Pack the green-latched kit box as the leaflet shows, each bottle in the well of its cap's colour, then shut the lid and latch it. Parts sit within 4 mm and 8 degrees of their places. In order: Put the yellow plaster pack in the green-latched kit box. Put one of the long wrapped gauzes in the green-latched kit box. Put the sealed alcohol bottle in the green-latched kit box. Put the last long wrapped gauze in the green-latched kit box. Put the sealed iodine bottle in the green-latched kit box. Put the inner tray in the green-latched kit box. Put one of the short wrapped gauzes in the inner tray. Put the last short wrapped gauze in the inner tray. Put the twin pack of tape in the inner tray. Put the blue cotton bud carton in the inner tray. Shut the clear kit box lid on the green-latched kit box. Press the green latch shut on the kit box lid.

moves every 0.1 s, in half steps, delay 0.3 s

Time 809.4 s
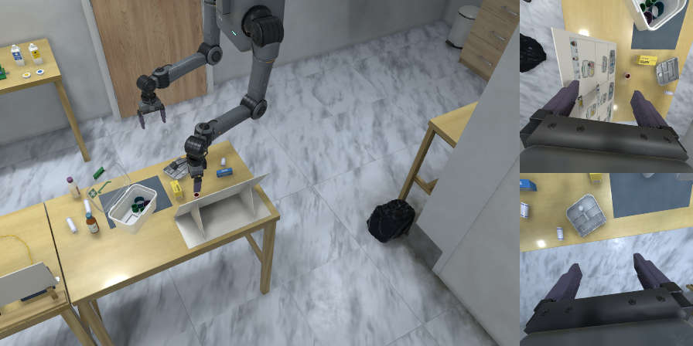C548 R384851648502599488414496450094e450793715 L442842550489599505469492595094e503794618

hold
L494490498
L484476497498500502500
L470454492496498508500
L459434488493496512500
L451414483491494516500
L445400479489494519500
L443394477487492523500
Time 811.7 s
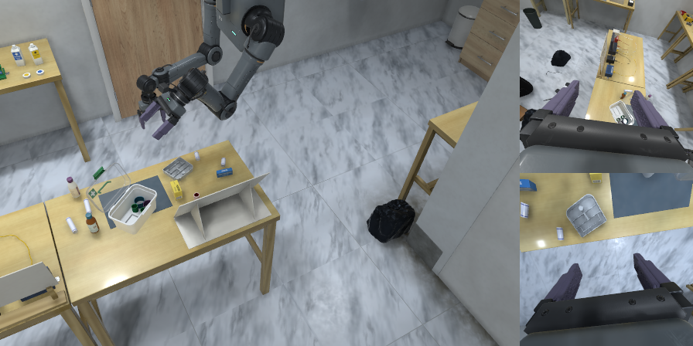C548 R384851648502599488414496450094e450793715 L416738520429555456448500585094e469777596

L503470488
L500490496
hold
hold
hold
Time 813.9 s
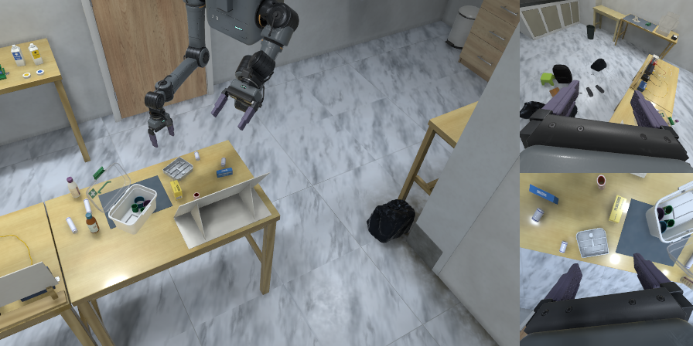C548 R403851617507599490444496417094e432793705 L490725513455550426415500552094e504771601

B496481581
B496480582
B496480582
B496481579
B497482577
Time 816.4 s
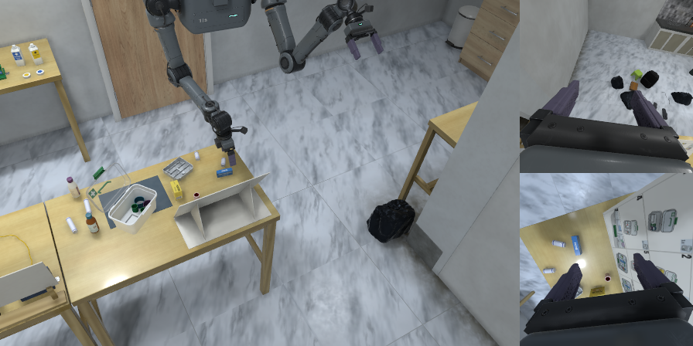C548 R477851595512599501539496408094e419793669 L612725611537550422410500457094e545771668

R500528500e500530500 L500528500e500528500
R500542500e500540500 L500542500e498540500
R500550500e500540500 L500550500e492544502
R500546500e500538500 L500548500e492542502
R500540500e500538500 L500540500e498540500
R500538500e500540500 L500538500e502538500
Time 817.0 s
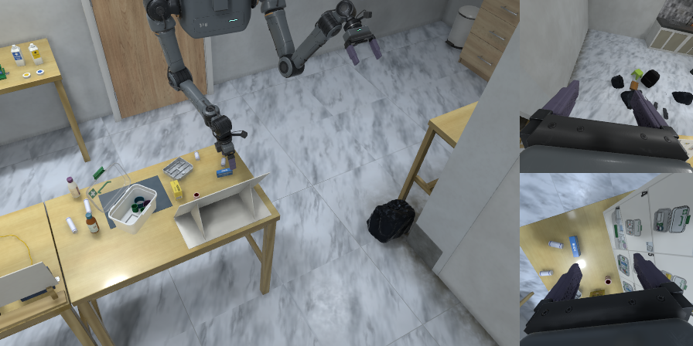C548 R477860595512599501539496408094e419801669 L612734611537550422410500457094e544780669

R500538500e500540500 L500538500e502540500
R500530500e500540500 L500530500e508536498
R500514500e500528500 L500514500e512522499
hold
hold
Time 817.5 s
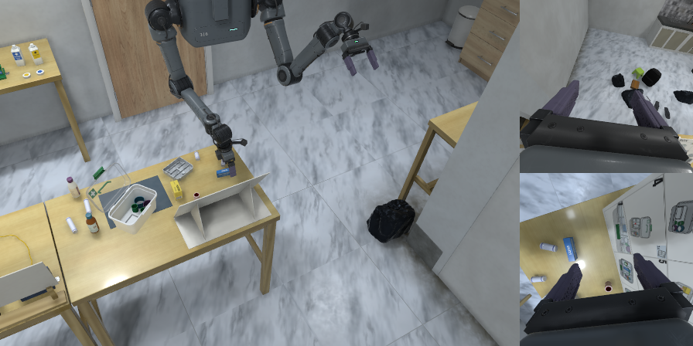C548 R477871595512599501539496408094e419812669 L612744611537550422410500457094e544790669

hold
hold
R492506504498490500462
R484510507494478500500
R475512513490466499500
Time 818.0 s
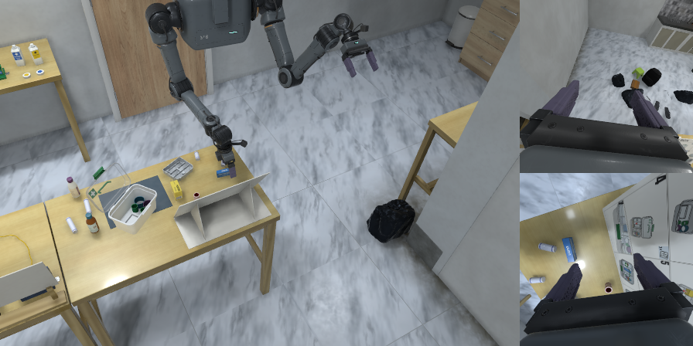C548 R477871595512599501539496408094e419813669 L612745611537550422410500457094e545791669

R469514514488454499500
R463512518486444499500
R463510518484438501500
R463506518482436503500
R465502516482436503500
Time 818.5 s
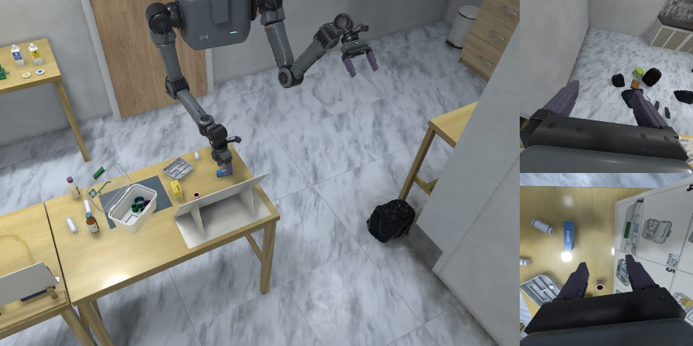C548 R470874599513599495570487429056e411815675 L612745611537550422410500457094e545791668

R465498514484436503500
R467496512484436505500
R467494510482438505500
R467492510482438507500
R468490508482438509500e435492485
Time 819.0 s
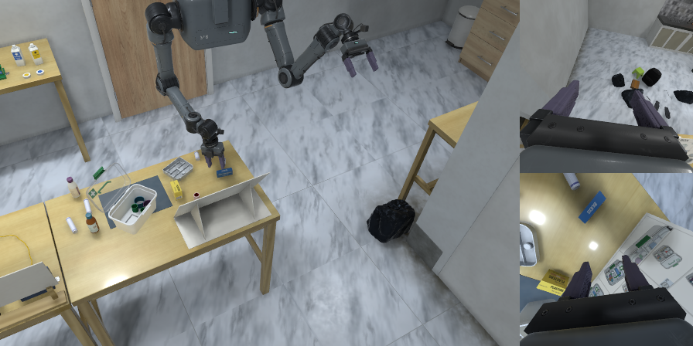C548 R460874603515598487598483486056e398815680 L612745611537550422410500457094e545791668

R470490506482438509500
R470490504481438511500
R472490505481438511500
R470490500479438511500
R468492498479438513500
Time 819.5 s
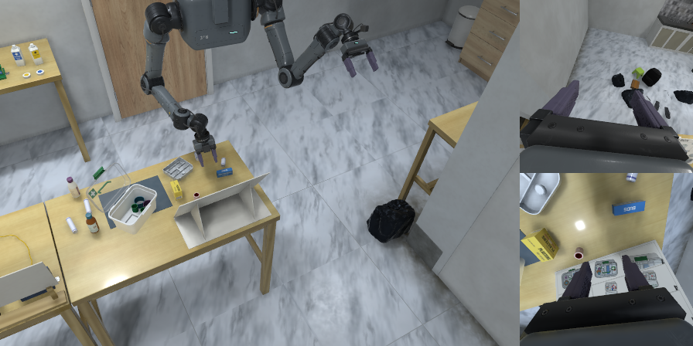C548 R451872605517596478588495547056e379812676 L612745611537550422410500457094e545791668

R468494498479440515500
R470496498479440515500
R468498498479440517500
R468496496479440519500
R470498496479440519500
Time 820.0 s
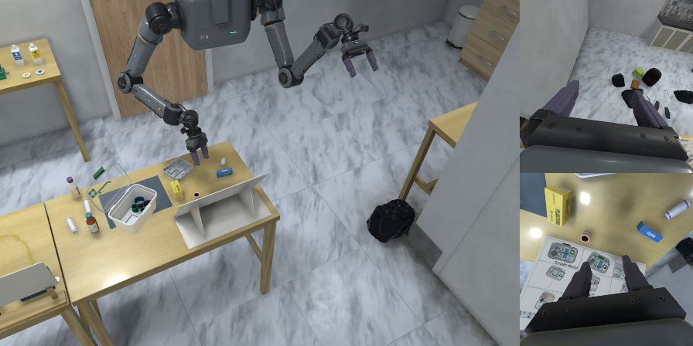C548 R442870605520593470545518587056e357800663 L612745611537550422410500457094e545791669

R470500494477440519500
R468502492477442521500
R466502492477442523500
R468504492477442523500
R468506490477442525500
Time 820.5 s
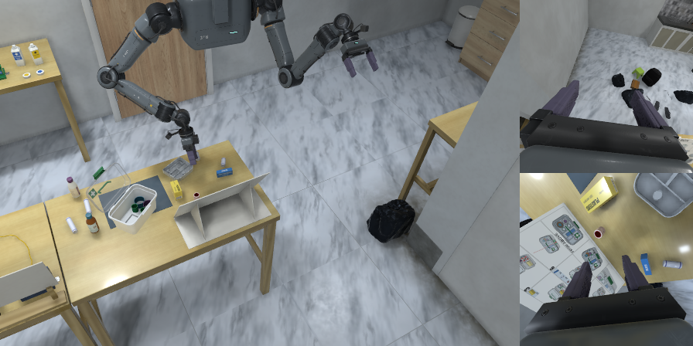C548 R434869604521590462485541590056e344786653 L612745611537550422410500457094e545791669

R468508490477444525500
R468508490477444525500
R468512490477444529500
R469514486475444529500
R469516486475446529500
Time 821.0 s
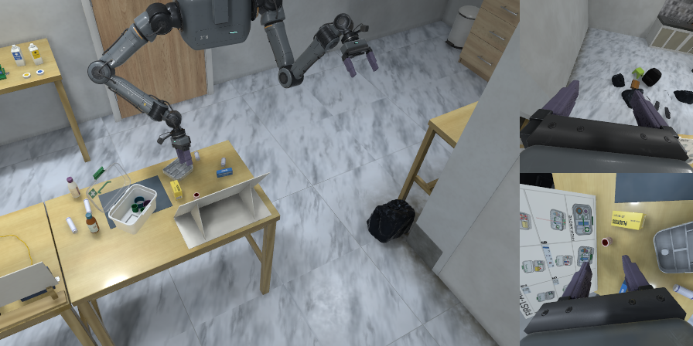C548 R425871601524586455432548556056e338776648 L612745611537550422410500457094e545791669

R469520486474446531500
R471524485474446531500
R473528485476448533500
R473534483474448535500
R479540481474450533500
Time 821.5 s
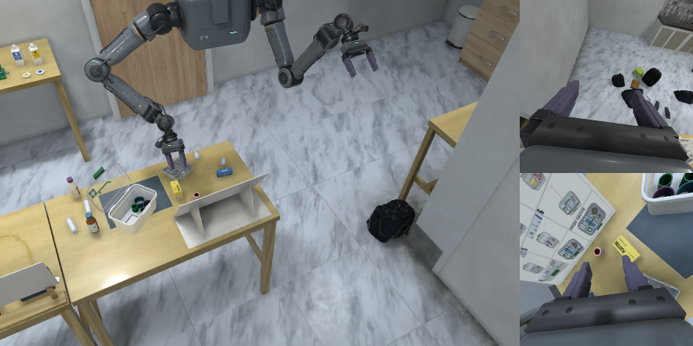C548 R416876597525581447405530501056e336773647 L612745611537550422410500457094e545791669

R487550481481464523500
R497558482489478513500
R503554484496490508500
R505540486
R502522494
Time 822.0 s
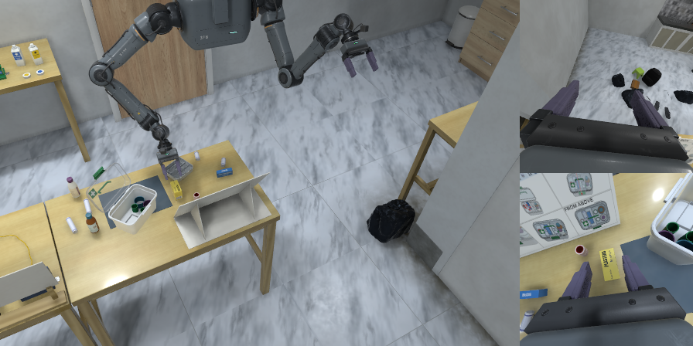C548 R411889592527577442408502461056e341780646 L612745611537550422410500457094e545791669

R500508500500500500500
hold
hold
hold
R502502500502500498500
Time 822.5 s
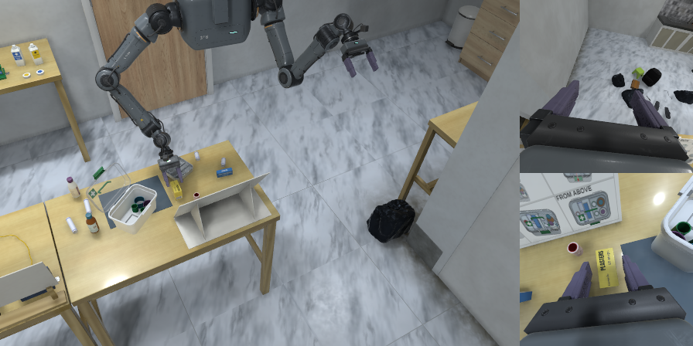C548 R412895591526577442408501460056e345784646 L612745611537550422410500457094e545791669

R504506500
R502508498
R502510498
R502510496
R502510496
R502510496
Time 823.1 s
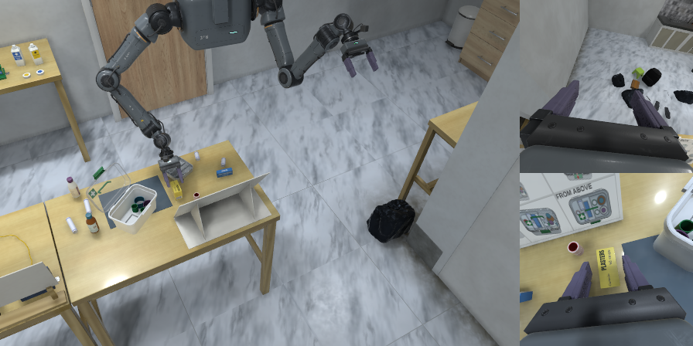C548 R412896590527577443408502460056e346785646 L612745611537550422410500457094e545791669

R502510498
R500510498
R500510496
R502510496
R502508498
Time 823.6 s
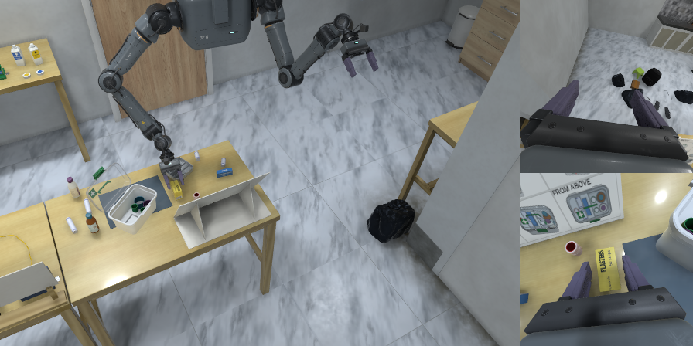C548 R413899590527577443408502460056e348787646 L612745611537550422410500457094e545791669

R500506498
hold
R500500500
R500500500500500500475
hold
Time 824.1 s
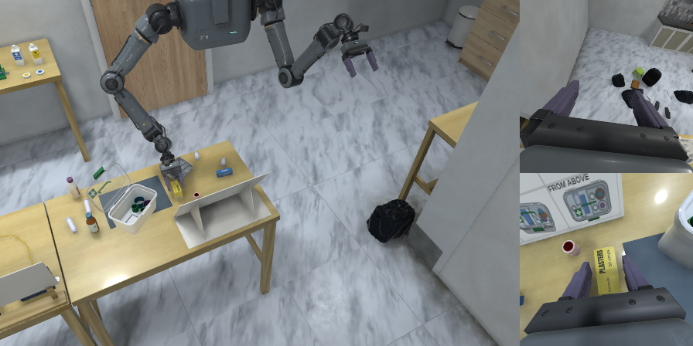C548 R413901589527577443408502460056e349788646 L612745611537550422410500457094e545791669

hold
hold
hold
hold
hold
hold
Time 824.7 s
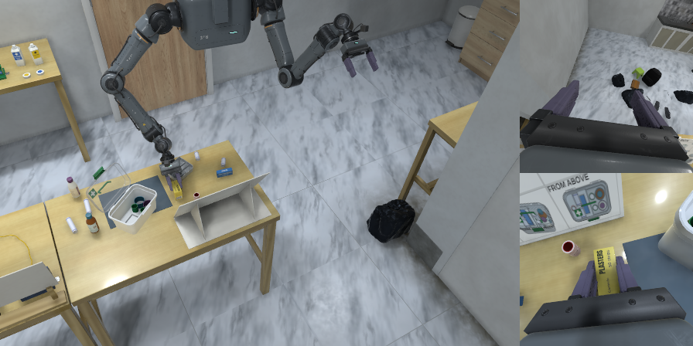C548 R413901589527577443408502460035e349788646 L612745611537550422410500457094e545791669

R498484498
R494468494
R487448481
R480434469
R468422456500510500500
R457416448500522500500
R447422441500536500500
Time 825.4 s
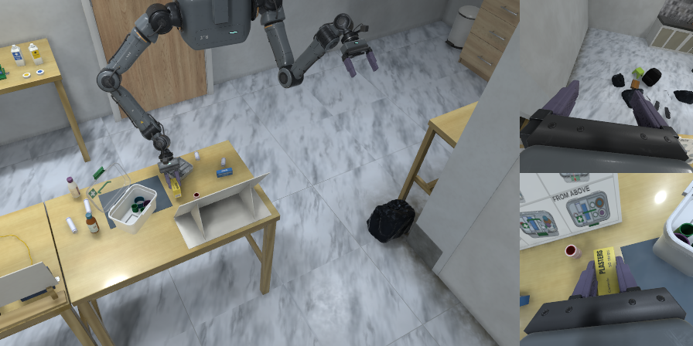C548 R411893586527577442408502460035e343780644 L612745611537550422410500457094e545791669

R435432433498548500500
R428444428498556502500
R420454426500558502500
R414466428500556502500
R410476427500554502500
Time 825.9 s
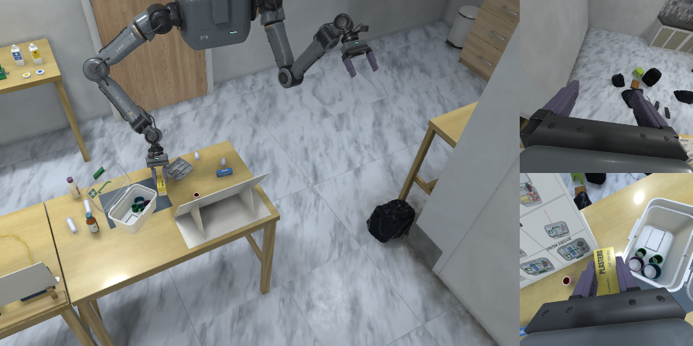C548 R396872570507577437400502491035e336768641 L612745611537550422410500457094e545791668

R415492430500542502500
R423508436500528502500
R438524453
R456534468500504500500
R475536481
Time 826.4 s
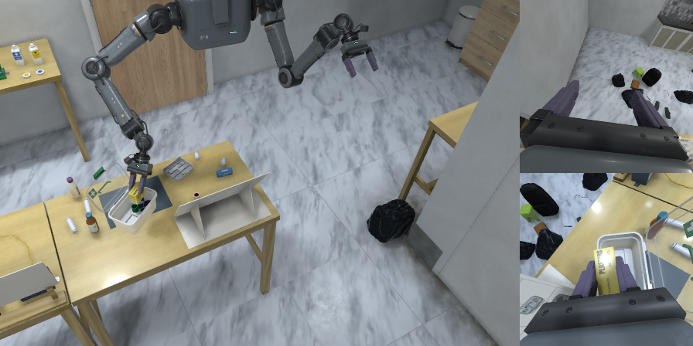C548 R373866550477577440407500537035e339770638 L612745611537550422410500457094e545791669

R488532491
R496518498
R498506500
hold
hold
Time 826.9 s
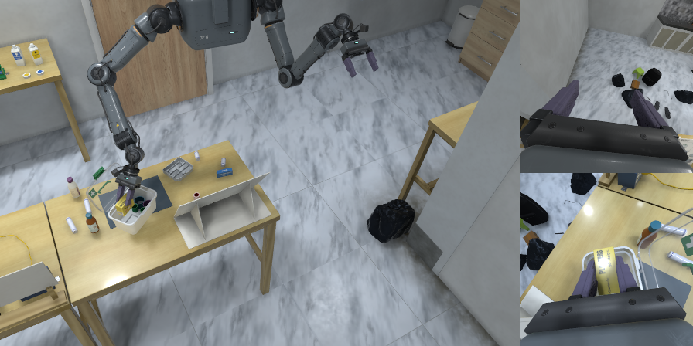C548 R364874543474577441409500541035e344775636 L612745611537550422410500457094e545791669

R502516500
R504532500
R506550502
R502560500
R500564500500500500500
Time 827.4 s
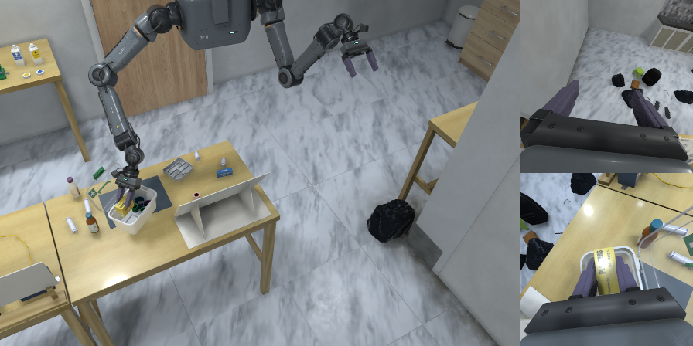C548 R364877543474577441409500541035e346777636 L612745611537550422410500457094e545791669

R500562500
R500552502
R500536500
R500518500
hold
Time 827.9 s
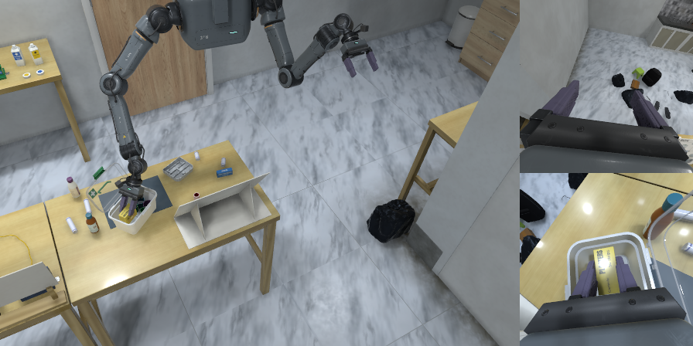C548 R364894543474577441409500540035e357787634 L612745611537550422410500457094e545791669

hold
hold
R500502500
R500504500502502500500
R500508500
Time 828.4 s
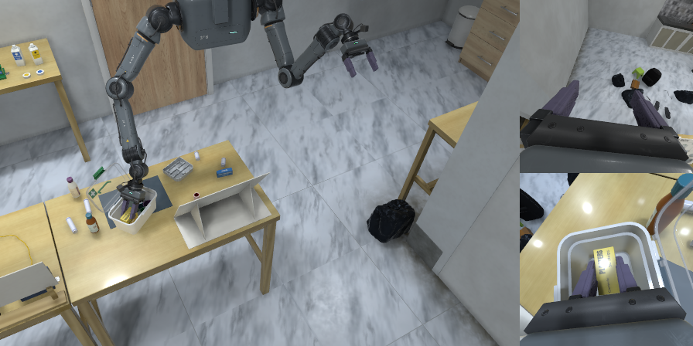C548 R364897543474577441409500541035e359789634 L612745611537550422410500457094e545791669

R500510498
R502510500
R500510500
hold
R500502500
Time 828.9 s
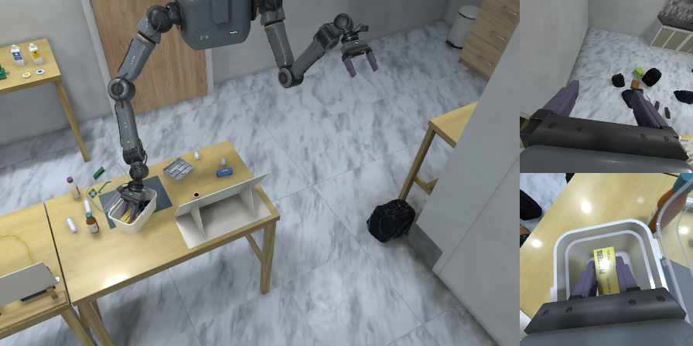C548 R364899543474577442409500541035e361790634 L612745611537550422410500457094e545791669

hold
hold
R500502500500500500510
R500502500500500500508
hold
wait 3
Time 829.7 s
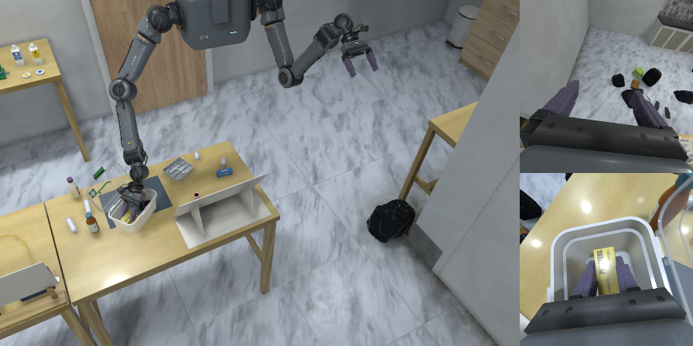C548 R364900543474577442409500541036e362790633 L612745611537550422410500457094e545791669

R500490500
R502474500
R498452500
R494430502
R492410504500498500500
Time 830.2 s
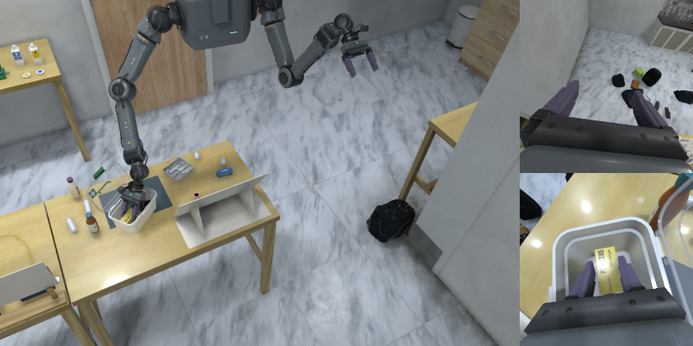C548 R365898543474577442409500541043e360789634 L612745611537550422410500457094e545791669

R494394502498494500500
R496386500498490500500
R496384500498486500500
R496382502496482498500
R498382502496480498500
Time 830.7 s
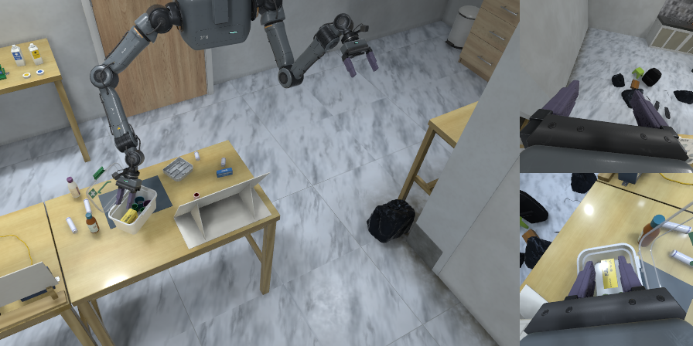C548 R363872544476576440407500537043e341772637 L612745611537550422410500457094e545791668

R500384500496478500500
R502384498494478500500
R500382500494478500500
R500382500496476500500
R502384500494474498500
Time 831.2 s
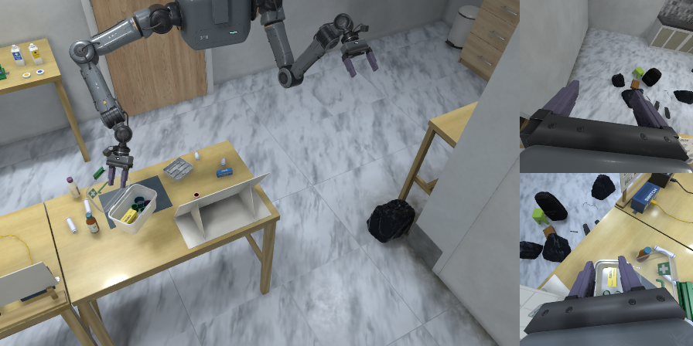C548 R363839544488573433402502519043e328745640 L612745611537550422410500457094e545791668

R504384500494474498500
R504382500494474500500
R504380498494474500500e502410540
R504382500494474498500
R506384500494476498500
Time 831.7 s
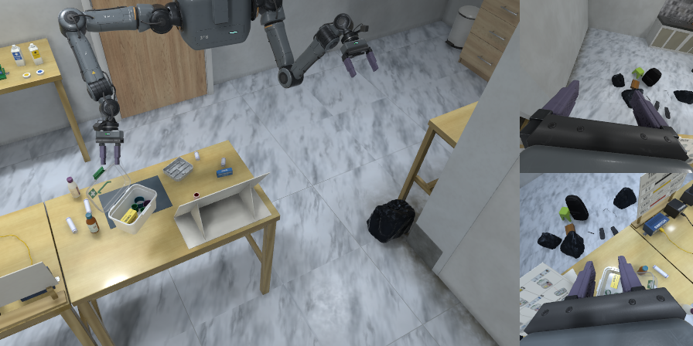C548 R364806545505569428400503495043e325715647 L612745611537550422410500457094e545791668

R506384500494476500500
R506382502494476500500
R506382502494476500500
R506384500494476500500
R506384500494478498500
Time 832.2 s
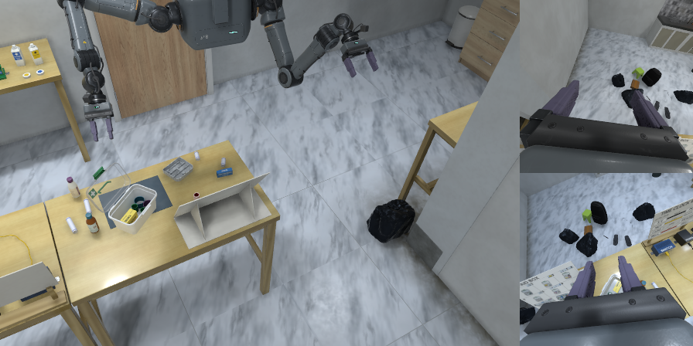C548 R365773545523565428404502472043e327695660 L612745611537550422410500457094e545791668

R504384502496480498500
R504384502496480500500
R504382502496482500500
R502390504496486500500
R500404506498492500500
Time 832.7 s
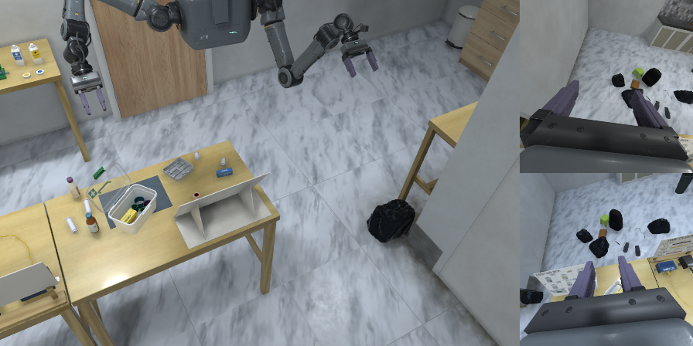C548 R367740546538561431412501452043e331685670 L612745611537550422410500457094e545791669

R500422504498496500500
R500444500
R500468500
R500488500
hold
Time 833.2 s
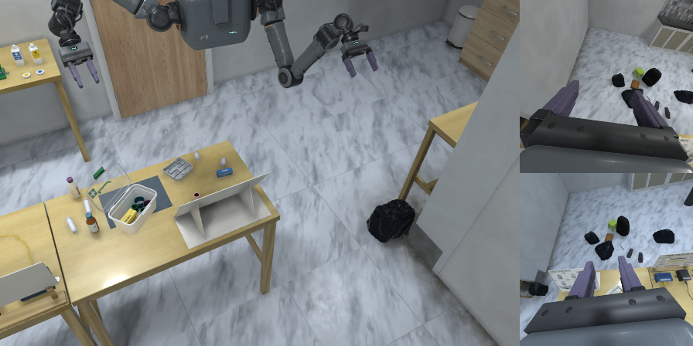C548 R367716547543560433416500446043e335679673 L612745611537550422410500457094e545791669

R500500500
hold
R500502500 L500502500
R500506500e504502500 L500506500e500508500
R500514500e504510500 L500514500e502514500
R500522500e502520500 L500520500e502522500
R500526500e500528498 L500526500e500528500
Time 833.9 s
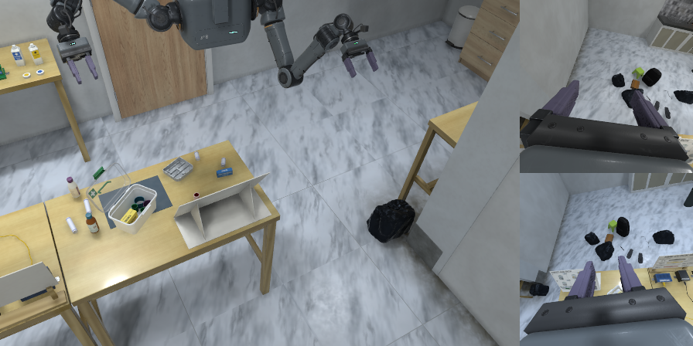C548 R367715547543560432416500446043e335679673 L612745611537550422410500457094e545792669

R500532500e500536498 L500532500e500534500
R500540500e500540498 L500540500e500540500
R500546500e500542500 L500546500e496544500
R500550500e498544500 L500550500e492546500
R500550500e496546498 L500550500e492544502
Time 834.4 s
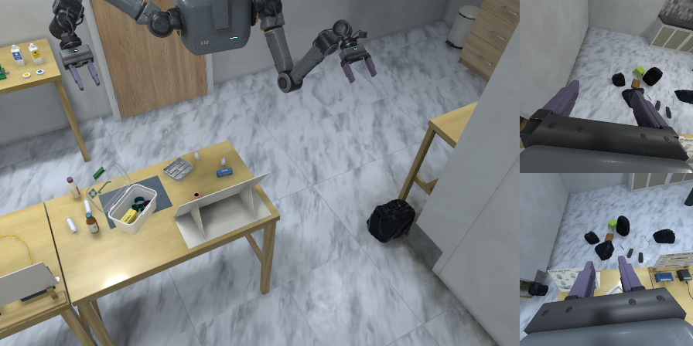C548 R367723547543560433416500446043e335687673 L612754611537550422410500457094e545800669

R500544500e498542500 L500544500e496542502
R500538500e502538500 L500538500e500540500
R500538500e502540500 L500538500e502540500
R500540500e500540500 L500540500e502540500
R500540500e500540500 L500542500e500540500
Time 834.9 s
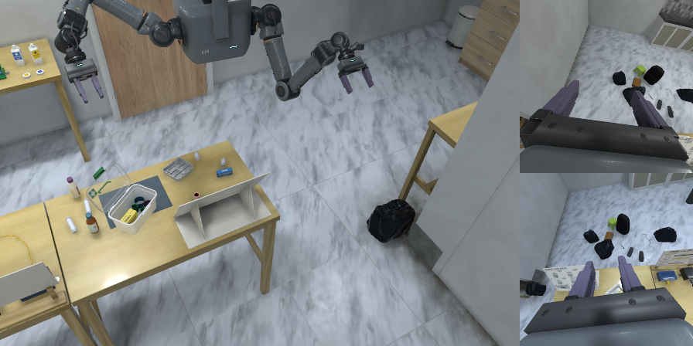C548 R367736547543560433416500446043e335699673 L612767611537550422410500457094e544812668

R500538500e500540500 L500540500e502540500
R500540500e500540500 L500540500e500540500
R500540500e500540500 L500538500e500540500
R500542500e500540500 L500542500e500540500
R500540500e500540500 L500540500e500540500
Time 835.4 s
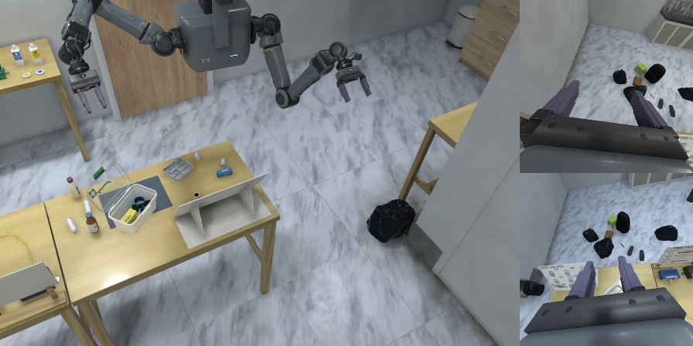C548 R367748547543560432416500446043e335711673 L612778611537550422410500457094e544824669

R500538502e500540500 L500538500e502540500
R500538500e500540500 L500538500e502540500
R500540500e500540498 L500542500e500540500
R500540500e500540498 L500540500e498540500
R500540500e500540500 L500538500e500540500
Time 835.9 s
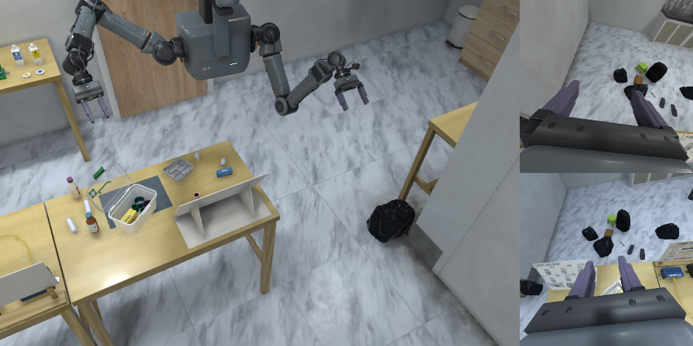C548 R367759547543560433416500446043e335722673 L612789611537550422410500457094e544835669

R500538500e500538498 L500536500e502538500
R500538500e500538500 L500538500e502538500
R500540500e500538500 L500540500e500540500
R500538500e500538500 L500540500e500540500
R500540500e500540498 L500540500e498540500
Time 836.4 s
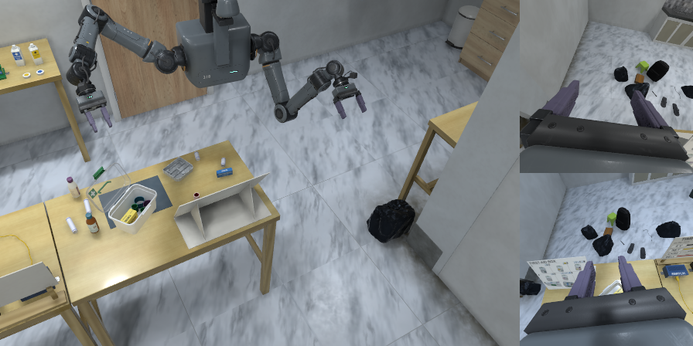C548 R367770547543560432416500446043e335733673 L612800611537550422410500457094e544846669

R500540500e500540498 L500540500e498540500
R500538500e500540500 L500538500e502540500
R500540500e500540500 L500540500e502540500
R500540500e500540500 L500540498e500540500
R500540500e500540500 L500540500e500540500
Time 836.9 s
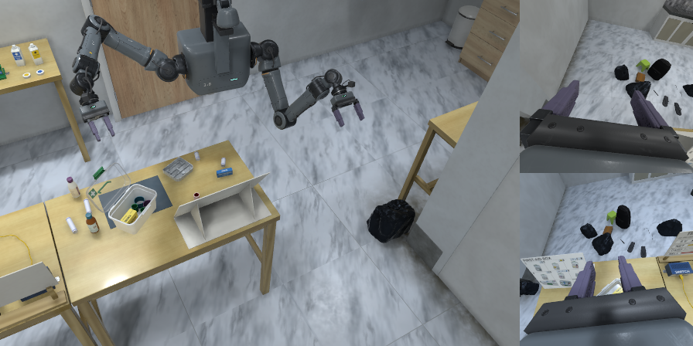C548 R367781547543560432416500446043e335744673 L612811611537550422410500457094e544857669

R500540500e500540500 L500540500e500540500
R500538500e500538500 L500540500e500540500
R500538500e500538500 L500538500e500538500
R500540500e500538500 L500538500e500538500
R500538500e500538500 L500536500e502538500
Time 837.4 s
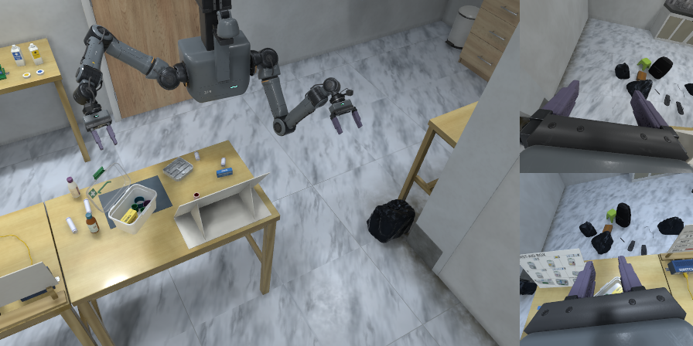C548 R367792547543560433416500446043e335755673 L612823611537550422410500457094e544868669

R500534500e502538500 L500534500e504538500
R500528500e504536500 L500530500e510536499
R500522500e502530500 L500524500e508528500
R500516500e500518500 L500516500e504518500
R500510500e500508498 L500508500e500508500
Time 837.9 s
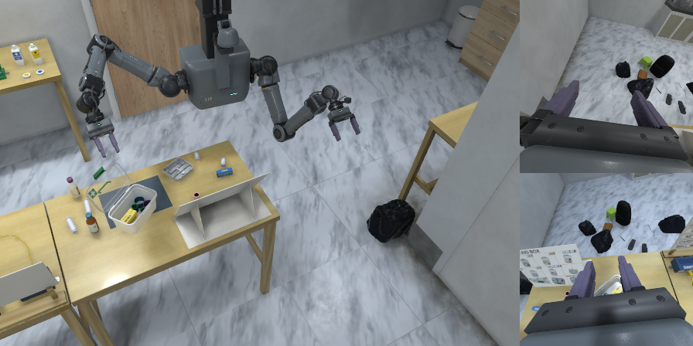C548 R367802547543560432416500446043e335766673 L612833611537550422410500457094e545879668

hold
hold
hold
Re488518495
R500500500e474536491
Re471544487
